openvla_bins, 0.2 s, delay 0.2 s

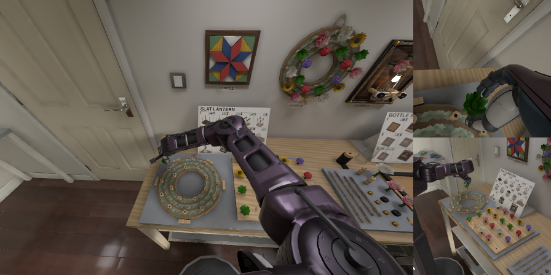R -212 110 718, 0 72 69, -59 -56 59, 39, tips 13 13 105, 20 65 105, 5 65 105, -8 35 49, -18 34 45. Base. Head -26 44. Camera 707, 0 -72 -70

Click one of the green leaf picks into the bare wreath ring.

128 128 128 128 128 128 76 128 128 128 128 128 128 128 128 128 128 128 128 128 128 128 128 128 128 128 128
